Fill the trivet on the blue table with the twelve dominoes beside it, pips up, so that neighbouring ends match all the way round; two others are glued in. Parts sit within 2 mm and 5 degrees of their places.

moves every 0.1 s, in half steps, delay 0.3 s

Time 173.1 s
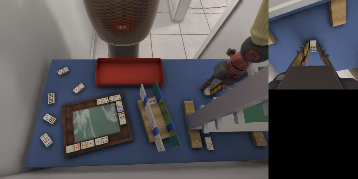C565 R593647318500600500402500519025e558484353

R500474502
R498456502500500500490
R496444503
R498430502
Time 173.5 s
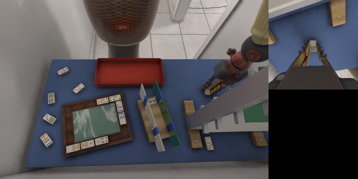C565 R593645318500600500402500519024e557482354

R498422502
R492416501
R484416498500498500500
R460420495500496500500
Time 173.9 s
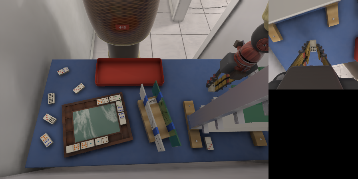C565 R593632318500600500402500519024e554472357

R435426490500494500500
R405438484500494500500
R386452480502492502500
R372474476502490502500
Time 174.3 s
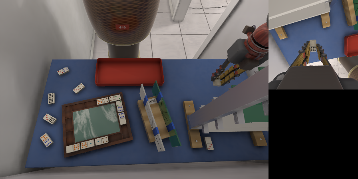C565 R586617317501600499401501517024e545459360

R370488472500490502500
R369496470500490502500
R371496468500490502500
R371498468500490502500
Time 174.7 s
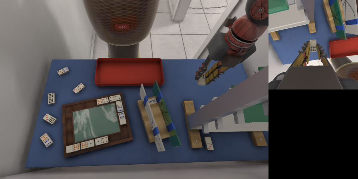C565 R562610312501600500401501510024e530451358

R369498466498490502500
R369498464498490504500
R370498460500488504500
R372498456500488502500
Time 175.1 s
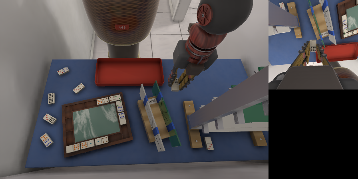C565 R536610305501600500400501503024e516449354

R373498454500490502500
R375498454498490502500
R375498452498490502500
R375498450500490502500
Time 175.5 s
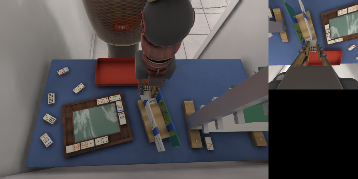C565 R507610295501600500400501495024e501450349

R376498446500490502500
R376502444500490504500
R378508443498490504500
R378522441498490502500
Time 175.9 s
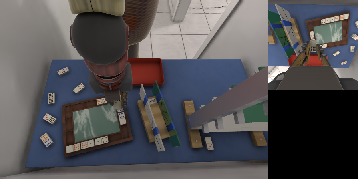C565 R485610286501600500401501489024e486453344

R381536439498490502500
R388552444500490502500
R402560446498490502500
R427566459498492502500
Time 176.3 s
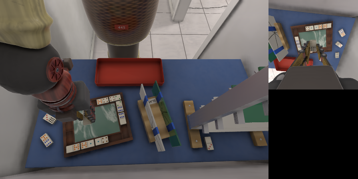C565 R461614275501600500402501482024e472461338

R449564472
R473558487
R491552495
R500544498
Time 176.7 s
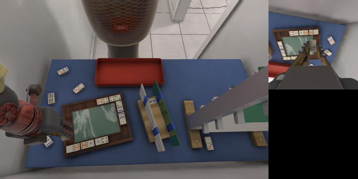C565 R444627265501600501403501477024e462476330

R504536500
R502524500
R501516504
R500506502
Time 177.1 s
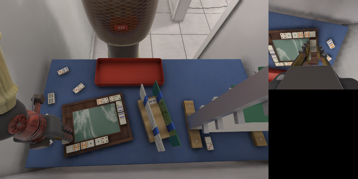C565 R443637264500600500403500477024e461484327

R502500502
hold
hold
hold
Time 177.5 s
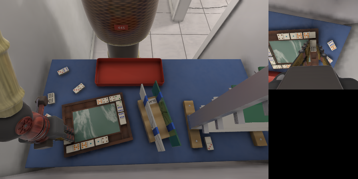C565 R443640265500600500403500477024e461486326

hold
R504496502
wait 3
R502498500500498500500
R502502500
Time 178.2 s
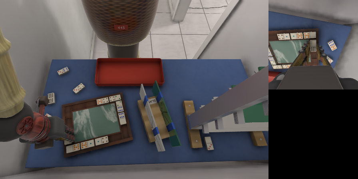C565 R443640265500600500403500477024e461486326

R502506502
R502510502
R502508502
R502508502
R502504502
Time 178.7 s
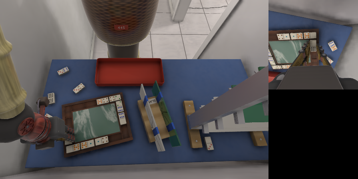C565 R443642264500600500403500476024e461488326

R502504502
hold
R502500502
hold
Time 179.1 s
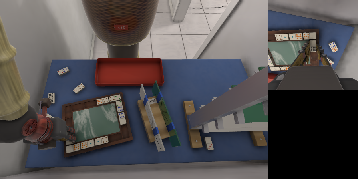C565 R443643264500600500403500476024e461489325

hold
hold
R502496502500500500510
R502496502500500500508
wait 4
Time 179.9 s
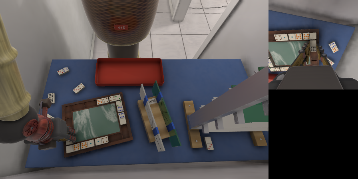C565 R443644264500600500403500476024e461490325

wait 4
R502492502500500500507
R502484502500498500500
R498476502500496502500
R488470501500490502500
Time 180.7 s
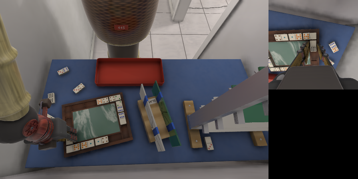C565 R443644264500600500403500476032e461490325

R468470498502476502500
R446474493504460502500
R427490489505448505500
R419502488507442505500
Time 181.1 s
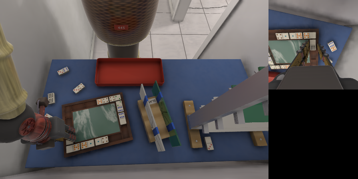C565 R442640264500600500404500471039e460486326

R433508490505450505500
R454508494504464502500
R478506499502482502500
R494504501
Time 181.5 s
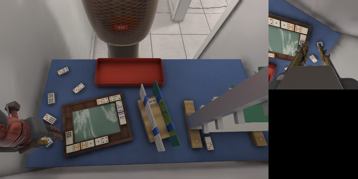C565 R427639262497600504421500438039e453492326

R500500500
hold
hold
hold
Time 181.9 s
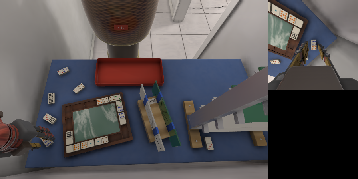C565 R422641261496600505429500430039e451494325

R502502502
R500508502
R500514502
R498516504
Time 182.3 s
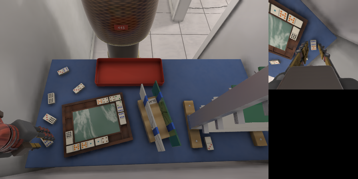C565 R422641261495600505429500430039e451494325

R500516504
R500512502500500500478
R502506502
R502502502
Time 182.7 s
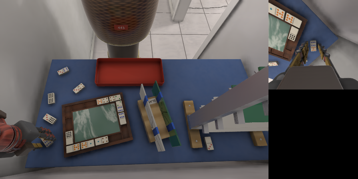C565 R421645261495600505429500430039e451498325

hold
hold
hold
hold
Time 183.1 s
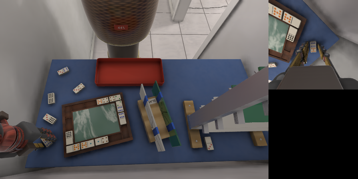C565 R421647261495600505429500430031e451499324

R502490502
R502480502
R502468502500500500490
R503462506500504500500
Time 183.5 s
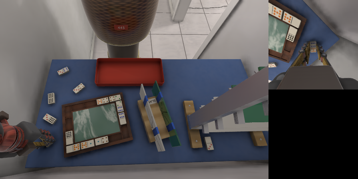C565 R421647261496600505429500430024e451499324

R510458513498516500500
R519460523498532500500
R534466534498552500500
R545474546498570500500
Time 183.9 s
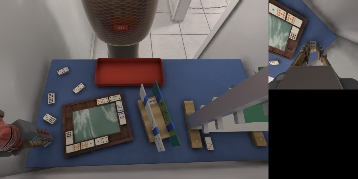C565 R422640262496600504426500433024e451493326

R554484555498586498500
R557492561498594498500
R559498564498598498500
R559498564498598498500
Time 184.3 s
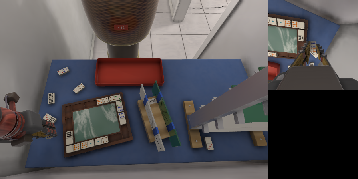C565 R430635270498600504404499473024e455483330

R559496564500600496500
R559496564501600494500
R559496562503598494500
R557498559502594496500
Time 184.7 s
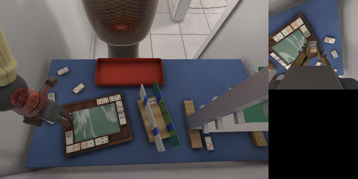C565 R442635283501600502409500541024e459476334

R550500553504584497500
R543502546502570496500
R530506532502548496500
R518510520502528498500
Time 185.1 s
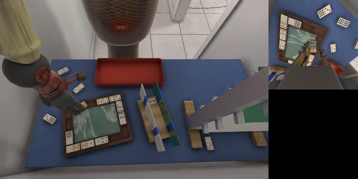C565 R453635295505600502453501588024e463471337

R507512507502512498500
R501512504500504500500
R500508500
R500504502
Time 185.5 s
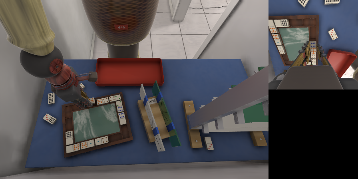C565 R457638299507600502476500597024e464472337

R502500502
R501500504
hold
hold
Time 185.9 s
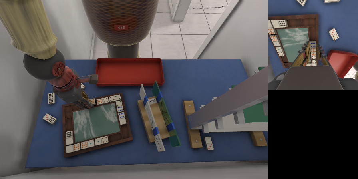C565 R457640299507600501476500597024e464473336

hold
R502500502
R502502502
R504506502
R504508502
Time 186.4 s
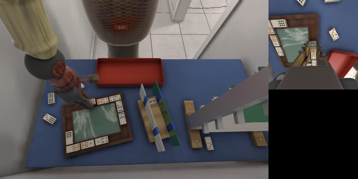C565 R457640299507600501476500597024e464473336

R502510502
R500508502
R500506502
R502504502
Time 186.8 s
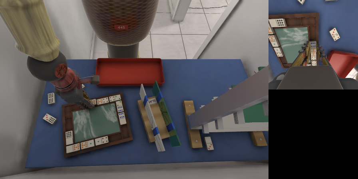C565 R458642299507600502476500597024e464475335

R502502502
hold
hold
R502498502500500500510
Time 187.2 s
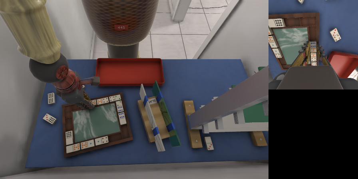C565 R458644299507600502476500597024e464477335

R502498502500500500508e495506489
Re495506489
hold
hold
hold
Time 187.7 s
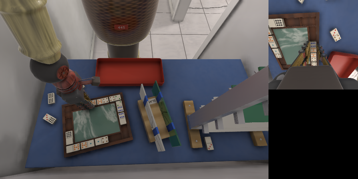C565 R458644299506600502476500597024e464476334

hold
hold
hold
hold
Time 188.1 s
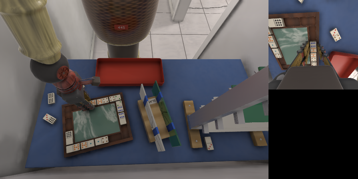C565 R458644299507600502476500597032e463476334

R502492502500500500507
R500486502
R498476504
R495472509
R483470524498496500500
R471474541498490502500
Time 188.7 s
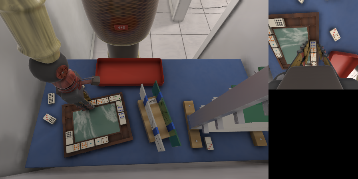C565 R457642299507600502476500597032e463475335

R450480560498486504500
R434488576500482504500
R422494591500480504500
R418498597500478504500
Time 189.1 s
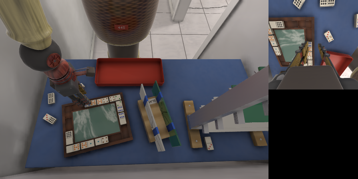C565 R452637306505600500470501595039e460469340

R417500599499478506500
R422502595499478506500
R431506586499480506500
R441510573500484504500
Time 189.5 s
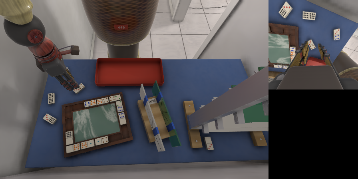C565 R435637325503600500456502590039e447467350

R459512553501488504500
R474512533
R490510517502496502500
R495506505
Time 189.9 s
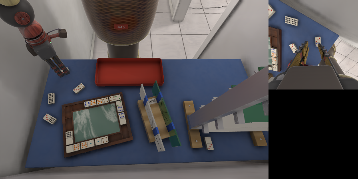C565 R423639340501600499446501584039e437468359

R500502502
R502500502
hold
hold
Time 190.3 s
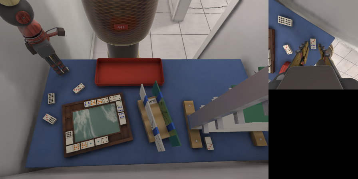C565 R421641342500600500445500583039e435469359

R502502502
R504508502
R504514502
R502516502
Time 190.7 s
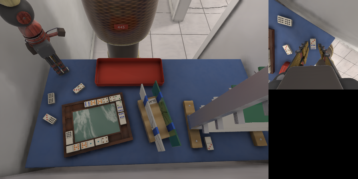C565 R421641342500600500445500583039e435470358

R502516502
R502512502500500500478
R502506502
R502502502
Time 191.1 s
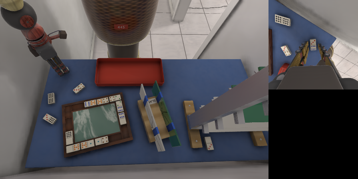C565 R421645342500600500445500583039e434473357

hold
hold
hold
hold
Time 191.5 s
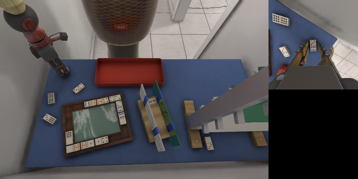C565 R421647342500600500445500583038e433474357

hold
hold
hold
R502490500498500500490
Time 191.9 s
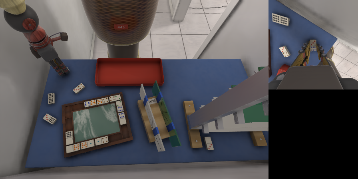C565 R421647342500600500445500583024e433474357

R502482500
R502470500
R504464497
R512460483500504500500
R520460466502508500500
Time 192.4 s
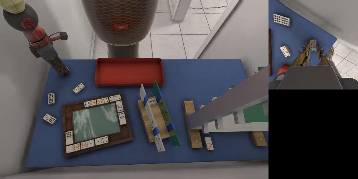C565 R421645342500600499445501583024e435472358

R535466444502514500500
R544474421500518500500
R554486404498520500500
R559492394498522498500
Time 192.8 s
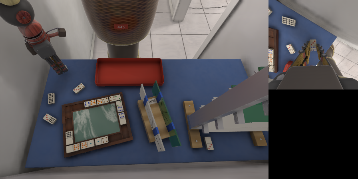C565 R424637337500600500448500585024e441466356

R564496393498524498500
R561496395498524498500
R553500410498520500500
R544502425498518500500
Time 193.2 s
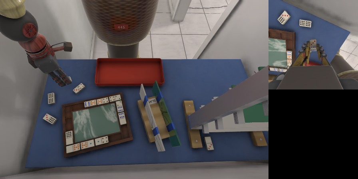C565 R436635314500600500463499593024e452467346

R530506451498512498500
R518510470498508498500
R507512489
R504512499
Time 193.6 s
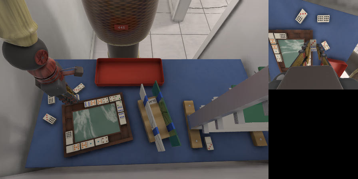C565 R445636299499600500474499597024e460471338

R502508502
R502506502
hold
R500500502
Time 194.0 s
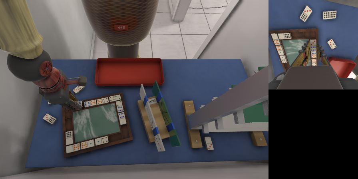C565 R446639296501600500476500597024e460474337

hold
hold
hold
R504500502
